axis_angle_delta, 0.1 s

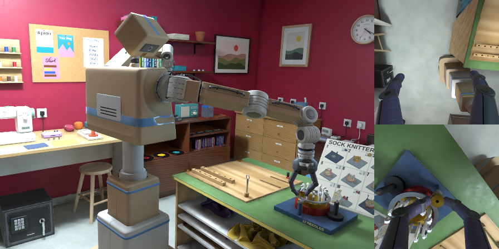R 348 -656 897, 0 0 -100, -59 80 0, 20, tips 0 -17 146, 0 19 146. L 454 279 1163, 0 0 -100, 0 -100 0, 126, tips 0 75 146, 0 -74 147. Base. Camera -795 -1138 1380, 70 69 -19, 71 -71 2

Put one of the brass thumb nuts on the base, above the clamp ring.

right position: 0.1 0.0 -0.3; rotation: -0.10 0.99 -0.02 0.5; gripper: 0.5; thumb: 0.0 1.5 -0.6; index: 0.0 -2.3 -0.9
left position: 0.0 0.0 0.0
base: 0.0 0.0 0.0
